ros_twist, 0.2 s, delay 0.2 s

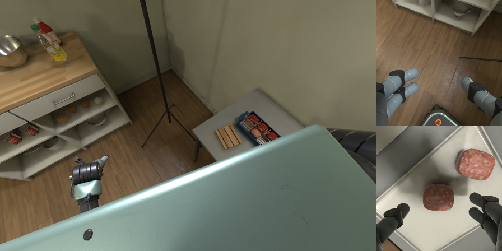R 8 -704 84, 2 0 -100, 95 -30 2, 85, tips 0 -52 145, 12 51 147, -12 51 147. L 399 327 169, 41 29 -87, 58 -82 0, 60, tips 0 39 145, 12 -37 147, -12 -38 147. Base. Camera 111 -24 877, 43 -16 -89, -35 -94 0

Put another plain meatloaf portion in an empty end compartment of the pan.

right_twist: {linear: {x: 0.000, y: -0.005, z: -0.090}, angular: {x: 0.01, y: 0.02, z: -0.04}}
right_gripper: {position: 0.056}
right_thumb: {thumb_x: 0.000, thumb_y: 0.000, thumb_z: 0.000}
right_index: {index_x: 0.000, index_y: -0.032, index_z: 0.000}
right_middle: {middle_x: 0.000, middle_y: -0.032, middle_z: 0.000}
left_twist: {linear: {x: 0.000, y: 0.000, z: 0.000}, angular: {x: 0.00, y: 0.00, z: 0.00}}
left_gripper: {position: 0.059}
left_thumb: {thumb_x: 0.000, thumb_y: 0.000, thumb_z: 0.000}
left_index: {index_x: 0.000, index_y: 0.000, index_z: 0.000}
left_middle: {middle_x: 0.000, middle_y: 0.000, middle_z: 0.000}
cmd_vel: {linear: {x: 0.000, y: 0.000}, angular: {z: 0.00}}
